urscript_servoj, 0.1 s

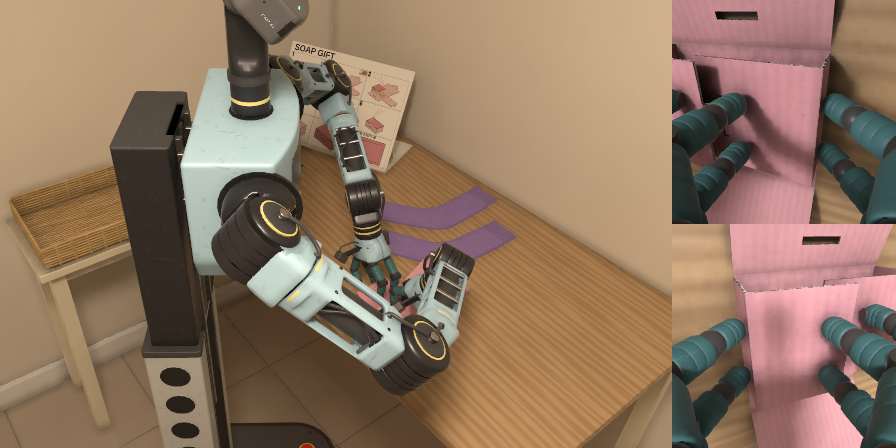R joints 51 17 -86 86 -106 67 120, 354 57 55, -23 33 -91, -52 75 41, 47, tips 18 -31 131, 19 31 131, -19 32 131, -19 -32 131. L joints 49 62 -101 130 33 -54 28, 294 143 51, 18 -25 -95, -54 78 -30, 46, tips 19 31 131, 19 -31 131, -19 -31 131, -19 31 131. Torso joints 783. Base. Camera 140 -906 1032, 4 79 -61, 100 -4 3
servoj([0.8978, 0.3005, -1.4956, 1.5042, -1.8445, 1.1741, 2.0926]) # right
rq_move(149) # right
set_thumb([0.018, -0.031, 0.131]) # right
set_index([0.019, 0.031, 0.131]) # right
set_middle([-0.019, 0.032, 0.131]) # right
set_ring([-0.019, -0.032, 0.131]) # right
servoj([0.8481, 1.0877, -1.7548, 2.2734, 0.5782, -0.9418, 0.4853]) # left
rq_move(149) # left
set_thumb([0.019, 0.031, 0.131]) # left
set_index([0.019, -0.031, 0.131]) # left
set_middle([-0.019, -0.031, 0.131]) # left
set_ring([-0.019, 0.031, 0.131]) # left
set_torso([0.783])
set_base([0.000, 0.000, 0.0000])

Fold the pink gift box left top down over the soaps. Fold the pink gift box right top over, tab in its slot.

servoj([0.9128, 0.2788, -1.5175, 1.5104, -1.8851, 1.1933, 2.1446]) # right
rq_move(151) # right
set_ring([-0.019, -0.031, 0.131]) # right
servoj([0.8483, 1.0855, -1.7538, 2.2734, 0.5781, -0.9435, 0.4867]) # left
set_middle([-0.019, -0.031, 0.132]) # left
set_base([0.000, 0.000, 0.0005])
